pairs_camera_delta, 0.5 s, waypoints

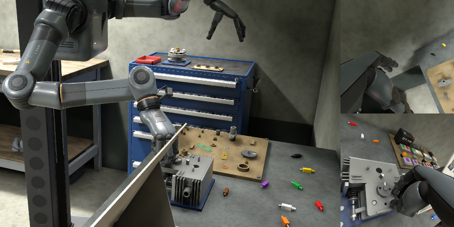R -16 122 1003, -3 95 32, 52 29 -80, 10, tips 17 34 123, 25 61 124, 6 61 125, -13 40 66. L 204 -283 1373, -4 95 32, -99 -7 7, 96, tips 17 13 122, 29 -106 123, 6 -107 125, -18 -107 121. Base. Camera 522, 4 -95 -32

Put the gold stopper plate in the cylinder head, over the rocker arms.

R: position x=+1 y=-21 z=-7 grip=+2 thumb thumb_x=+0 thumb_y=-1 thumb_z=+1 index index_x=+0 index_y=+0 index_z=+0 middle middle_x=+0 middle_y=+1 middle_z=+0 ring ring_x=+0 ring_y=+0 ring_z=+1 | L: position x=+0 y=+0 z=+0 | base forward=+0 left=+0 turn_left=+0.0
